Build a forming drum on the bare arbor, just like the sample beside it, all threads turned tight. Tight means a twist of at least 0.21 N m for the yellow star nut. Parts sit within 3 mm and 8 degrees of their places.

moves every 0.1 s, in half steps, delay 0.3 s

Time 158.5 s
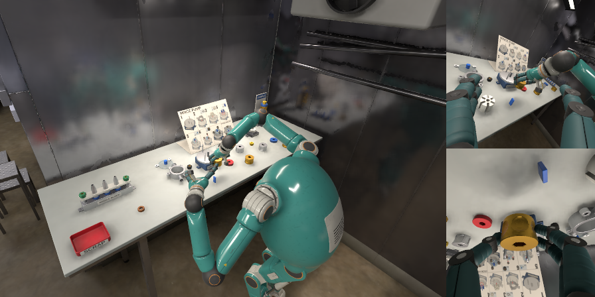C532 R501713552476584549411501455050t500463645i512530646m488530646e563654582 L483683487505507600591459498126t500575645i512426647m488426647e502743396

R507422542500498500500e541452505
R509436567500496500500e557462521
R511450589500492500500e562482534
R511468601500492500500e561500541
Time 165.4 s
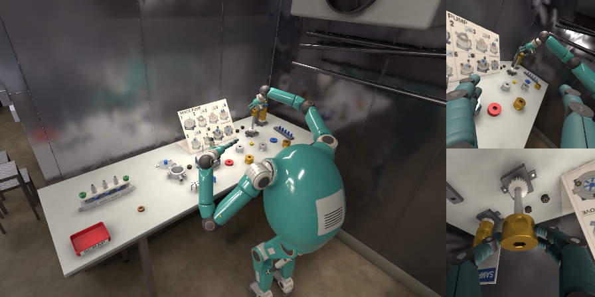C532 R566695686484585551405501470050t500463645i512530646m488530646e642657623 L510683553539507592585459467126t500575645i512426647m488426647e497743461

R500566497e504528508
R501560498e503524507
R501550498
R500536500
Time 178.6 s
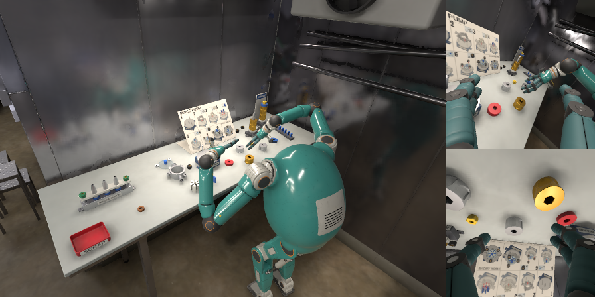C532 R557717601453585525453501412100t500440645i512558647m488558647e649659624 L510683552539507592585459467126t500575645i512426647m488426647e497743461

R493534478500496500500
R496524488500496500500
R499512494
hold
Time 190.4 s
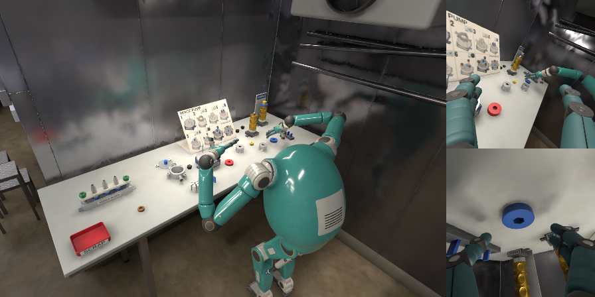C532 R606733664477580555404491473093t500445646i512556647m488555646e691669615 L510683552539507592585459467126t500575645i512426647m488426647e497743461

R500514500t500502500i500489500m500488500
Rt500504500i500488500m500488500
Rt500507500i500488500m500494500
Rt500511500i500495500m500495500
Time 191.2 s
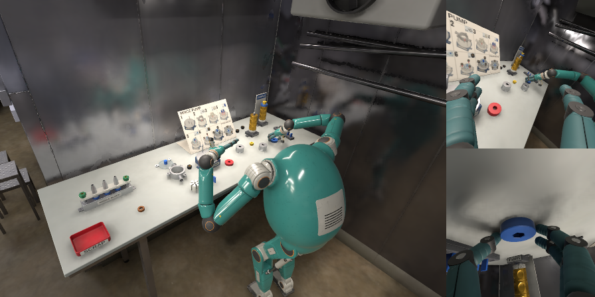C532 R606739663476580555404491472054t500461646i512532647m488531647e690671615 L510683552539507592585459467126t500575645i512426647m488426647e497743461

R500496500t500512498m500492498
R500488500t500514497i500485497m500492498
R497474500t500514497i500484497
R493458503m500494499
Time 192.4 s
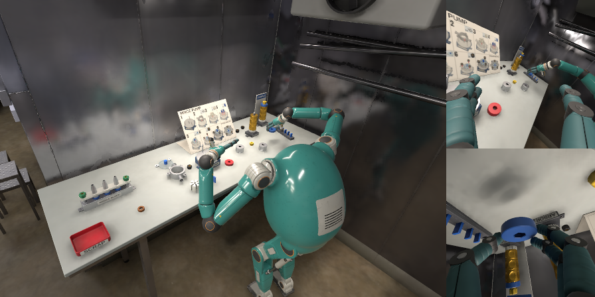C532 R597714668473580553406491466047t500463645i512532647m488524646e684663617 L510683552539507592585459467126t500575645i512426647m488426647e497743461

R455412529499486502500e449472513
R451424531502488501500e444478514
R447444533502488501500e438488515
R443466535500488500500e434494514
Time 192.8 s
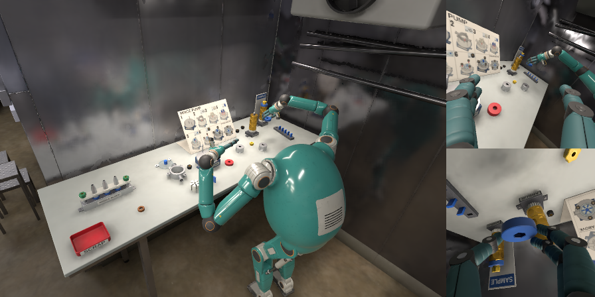C532 R586694675467580550410490457047t500463645i512532647m488524646e674658619 L510683552539507592585459467126t500575645i512426647m488426647e498743461

R443488535500490500500e433498511
R448506532503492500500
R460510525503494500500
R474516516
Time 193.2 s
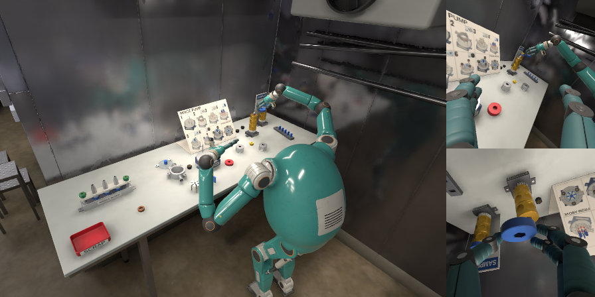C532 R574684682463581546415490448047t500463645i512532647m488524646e660656622 L510683553538507592585459467126t500575645i512426647m488426647e497743461

R486514510
R494508505
hold
R500500500
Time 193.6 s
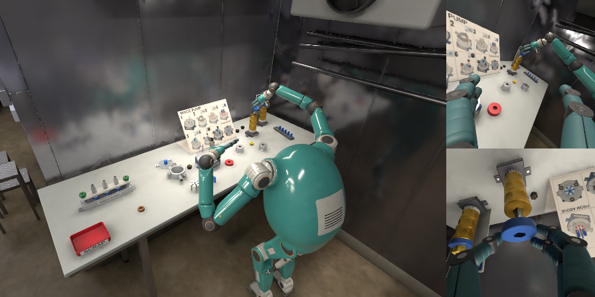C532 R566686686461580545417491445047t500463645i512532647m488524646e652658623 L510683553539507592585459467126t500575645i512426647m488426647e497743461

hold
hold
R500506500499500502500
R498512499
R498516499500500503500
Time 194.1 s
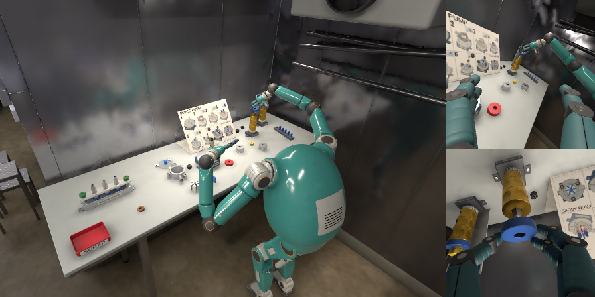C532 R566687687461580546417491445047t500463645i512532647m488524646e652658623 L510683552539507592585459467126t500575645i512426647m488426647e497743461

R498516499500500503500
R501518498
R500518500
R500518500
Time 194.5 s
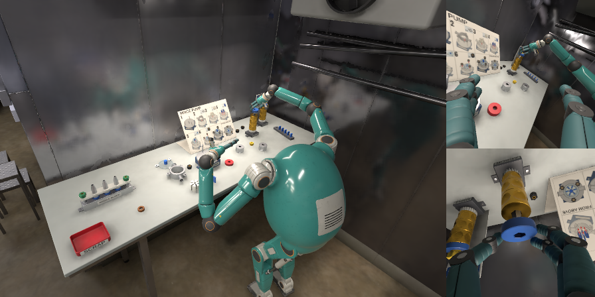C532 R566689687460580545417490445047t500463645i512532647m488524646e653659624 L510683552539507592585459467126t500575645i512426647m488426647e497743461

R498518499
R500518500
R500516500t500513498m500493498
R500510500
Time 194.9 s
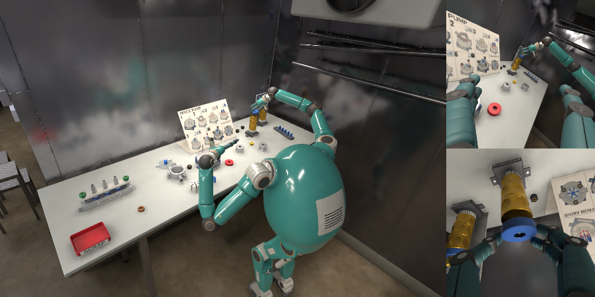C532 R566693687460580545417489445047t500463645i512532647m488524646e654661624 L510683552539507592585459467126t500575645i512426647m488426647e497743461

hold
hold
R502500497t500507499i500492499m500497499
R505498493t500501500i500500501m500501500
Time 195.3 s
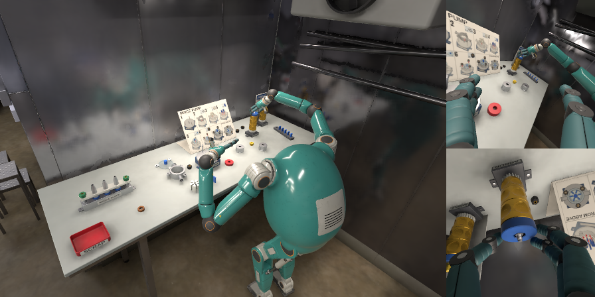C532 R566697687460580545417489445047t500463645i512532647m488524646e655662624 L510683552539507592585459467126t500575645i512426647m488426647e497743461

R507498490t500499500i500502500m500502500
R508496486t500497500i500502500m500503500
R515490476499496494500t500496500i500503499m500503500
R523486465497492490500t500495500i500506499m500509500
R532484452496490488500t500497500m500511501
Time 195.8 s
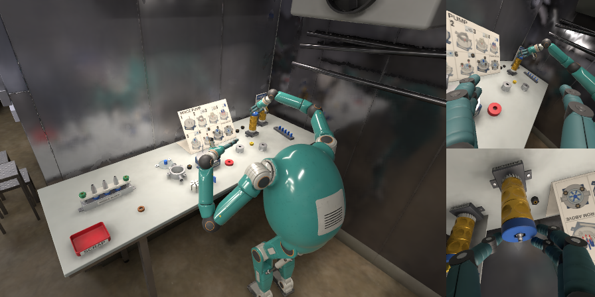C532 R566696686460580545417489445050t500462646i512533648m488525646e656662624 L510683553539507592585459467126t500575645i512426647m488426647e497743461

R543488440496488485500t500501500m500510501e540476489
R553504432488486482500i500501500
R560524430482484480500
R560538430480484481500
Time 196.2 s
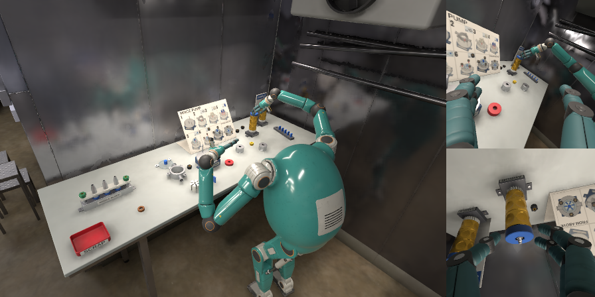C532 R572694677463583542420494441062t500457646i512539647m488535646e664659622 L510683553539507592585459467126t500575645i512426647m488426647e497743461

R561542431480484481500
R561542431480484481500
R561542431481484479500e538498485
R560542432482486477500
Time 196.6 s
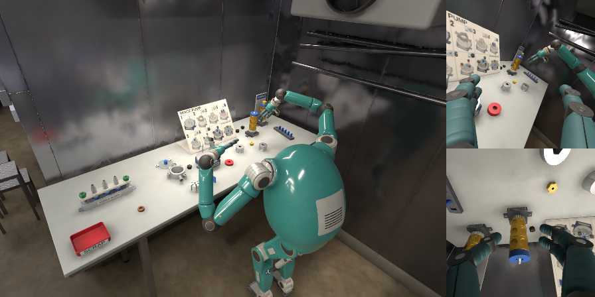C532 R586699661472592528426498432062t500459646i512539647m488538647e674659620 L510683552539507592585459467126t500575645i512426647m488426647e497743461

R559542434482486477500
R554540438482486480500
R547534445486488482500
R539528456489490485500
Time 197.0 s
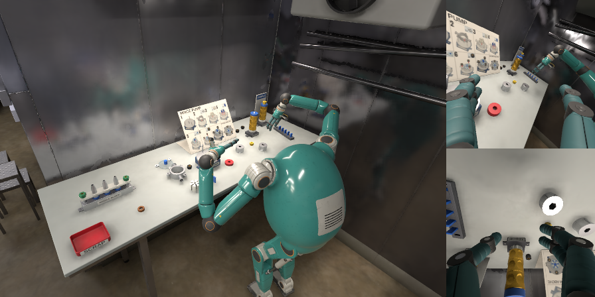C532 R600708646485598513434499425062t500459646i512539647m488538647e682659617 L510683552539507592585459467126t500575645i512426647m488426647e497743461

R532522466492492487500
R523514475494496491500
R514510483495498494500
R506506492498498496500
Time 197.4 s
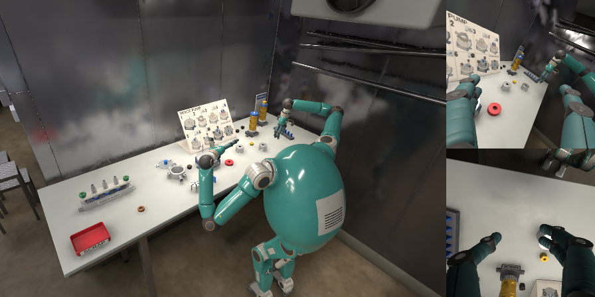C532 R610715635496600502441500419062t500459646i512539647m488538647e686660615 L510683552539507592585459467126t500575645i512426647m488426647e497743461

R501502498
R500500500
hold
B500500501
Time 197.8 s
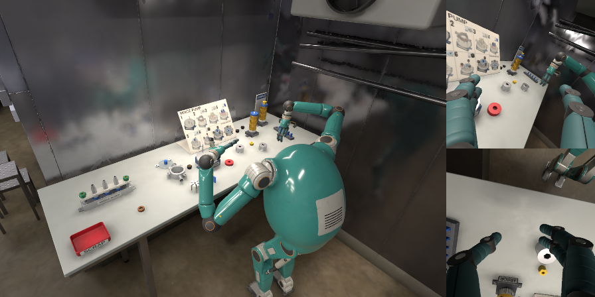C532 R613717631500600500443500418062t500459646i512539647m488538647e686660615 L510683552539507592585459467126t500575645i512426647m488426647e497743461

B504498509
B510496525
B517493542
B523490556
B527489564
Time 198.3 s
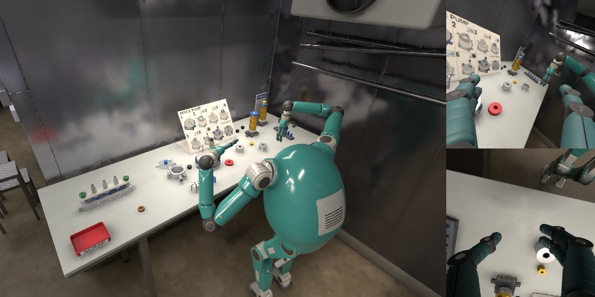C532 R608717633500600500446501416062t500459646i512539647m488538647e682660619 L508683551535506593586459470126t500575645i512426647m488426647e498743460

B527489566
B526489563
B523491555
B517493542
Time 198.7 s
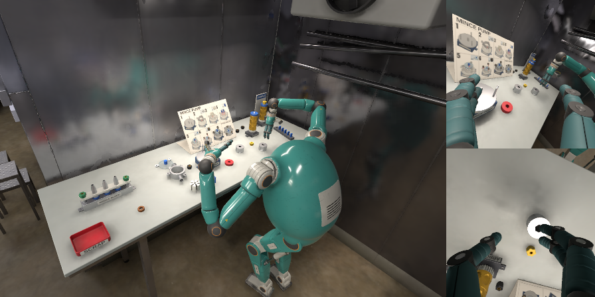C532 R582717643500600500462500408062t500459646i512539647m488538647e657660642 L498683544518507598590459486126t500575645i512426647m488426647e506743452

B510496526
B503498510
hold
hold
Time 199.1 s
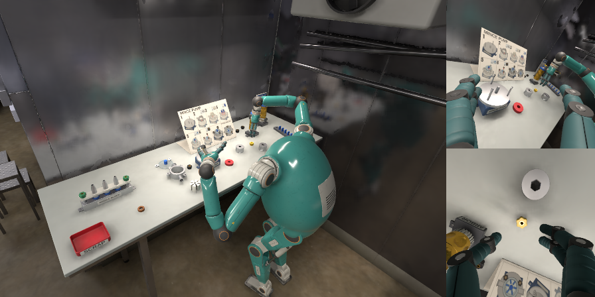C532 R562717647501600500474500403062t500459646i512539647m488538647e637660656 L492683538505507600591459498126t500575645i512426647m488426647e512743447

hold
hold
hold
hold
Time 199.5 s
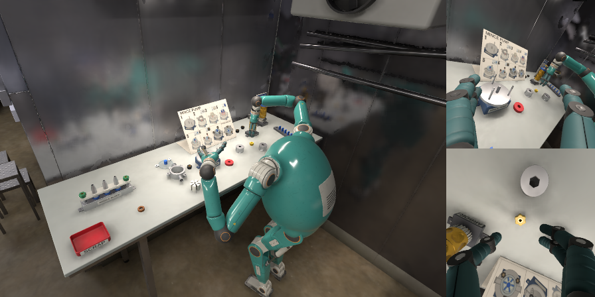C532 R562717646500600500474500403062t500459646i512539647m488538647e637660656 L493683537505507600591459498126t500575645i512426647m488426647e512743447

R500514500
R500530500
R500544500
R500548503
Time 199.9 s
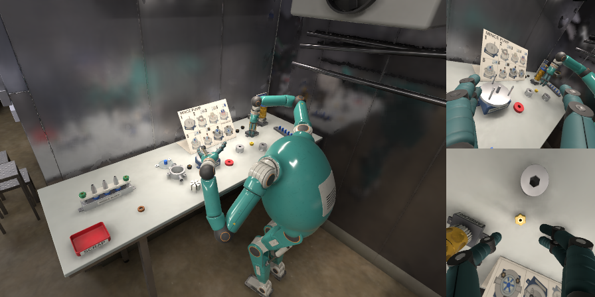C532 R562718646500600500474500403062t500459646i512539647m488538647e637661656 L493683537505507600591459498126t500575645i512426647m488426647e512743447

R500544500
R500536500
R500526500
R500518500
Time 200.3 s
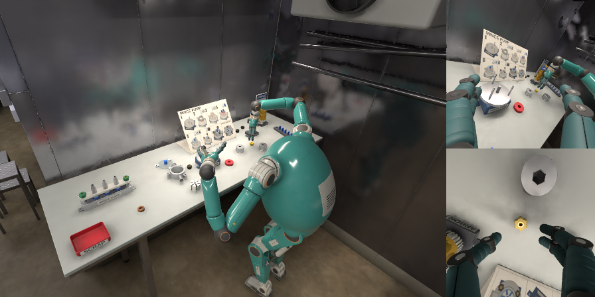C532 R562728647500600500474500403062t500459646i512539647m488538647e637664657 L492683537505507600591459498126t500575645i512426647m488426647e512743447

R500510500
hold
hold
hold
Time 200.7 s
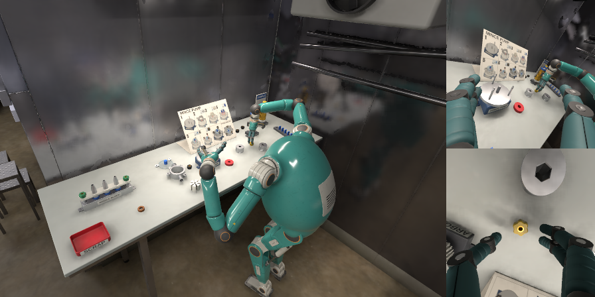C532 R562732646500600500474500403062t500459646i512539647m488538647e636665657 L492683537505507600591459498126t500575645i512426647m488426647e512743447

R503516500500498500500t500508500i500492500m500492500
R506530499t500512500i500488500m500488500
R504532501498498499500t500512500i500488500m500488500
R502524501t500512500i500488500m500487500
R500514500t500513500i500488500m500487500
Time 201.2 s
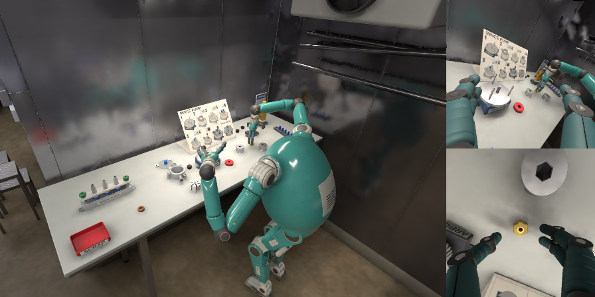C532 R563734646500600500475500403056t500463646i512536647m488535647e637667658 L492683537505507600591459498126t500575645i512426647m488426647e512743447

R500504500t500513500i500488500m500487500
Rt500503499i500498499m500497499
Rt500505498i500497499m500496498
Rt500509495i500494497m500493496
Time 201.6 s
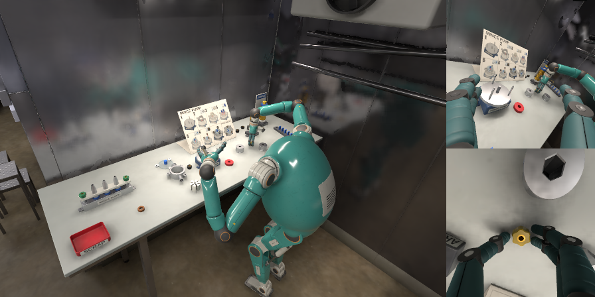C532 R563739646501600499476499403030t500476646i512523647m488522647e636668658 L492683537505507600591459498126t500575645i512426647m488426647e512743447

Rt500511496i500493498m500491497
Ri500492497m500491497
Rt500508498i500494499m500492498
R500498500t500506498i500495499m500493498
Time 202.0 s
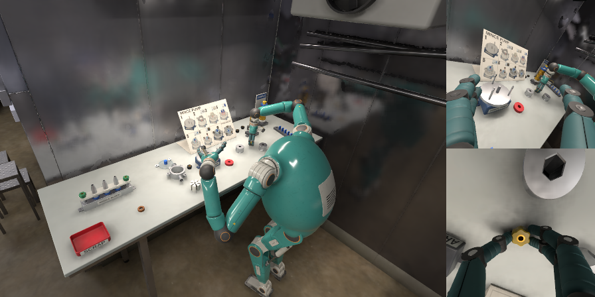C532 R563739646501600499476500403022t500480645i512519646m488519646e637668658 L492683537505507600591459498126t500575645i512426647m488426647e512743447

R500490500
R500476503t500507498
R501460506
R500446510500498500500
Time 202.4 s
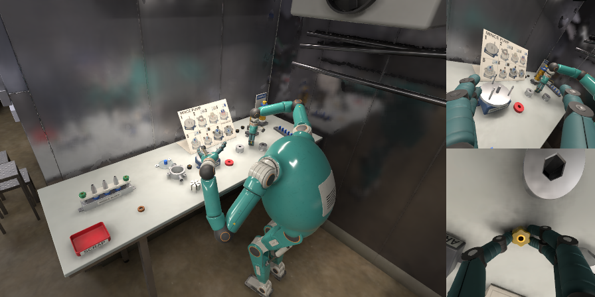C532 R563738646501600499476500403022t500480645i512519646m488519646e637668658 L492683537505507600591459498126t500575645i512426647m488426647e512743447

R501430520500486500500e506474495
R504418530500472500500e509472491
R505412538500460500500e507474493
R506414543501450498500e502478494
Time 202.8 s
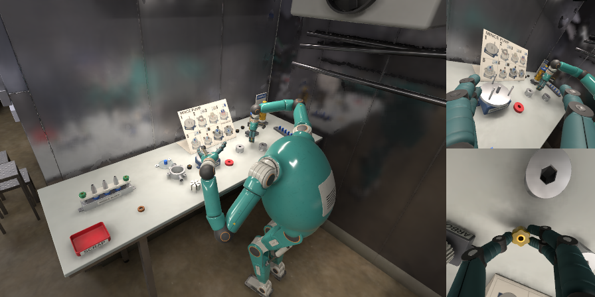C532 R563729648501600499478500403022t500480645i512519646m488519646e638664657 L493683537505507600591459498126t500575645i512426647m488426647e512743447

R504406547503446500500
R506412546501446498500
R505408545500444500500t500509497i500494498m500492498
R505412545500444500500t500510497i500493498
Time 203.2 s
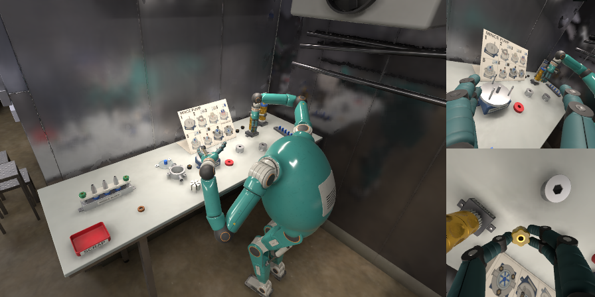C532 R564709657500600500509500400022t500480645i512519646m488519646e639658655 L492683537505507600591459498126t500575645i512426647m488426647e512743447

R506424551501446498500m500491497
R505442558503448500500
R506470563503452500500
R507494566503458500500t500510496
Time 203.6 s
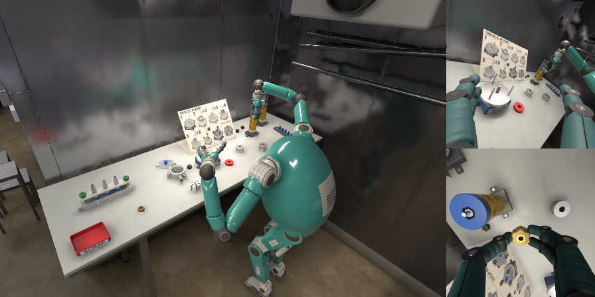C532 R565692666500600500544500410022t500480645i512519646m488519647e636656655 L493683537505507600591459498126t500575645i512426647m488426647e512743447

R505508558501466498500
R505512545500474500500t500508497i500494498m500492498
R502514528502486501500t500506498i500495498m500494498
R502512518e500496500
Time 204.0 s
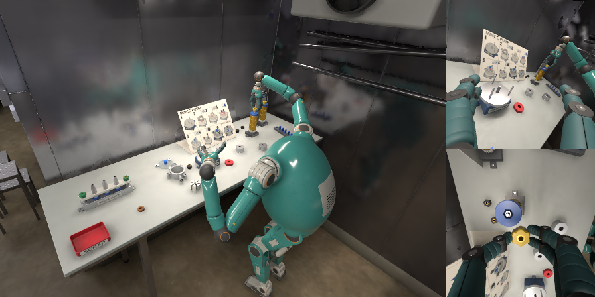C532 R566684679500600501572500431021t500480645i512519646m488519647e631655655 L492683537505507600591459498126t500575645i512426647m488426647e512743447

R501508508t500507498
hold
hold
R499502502
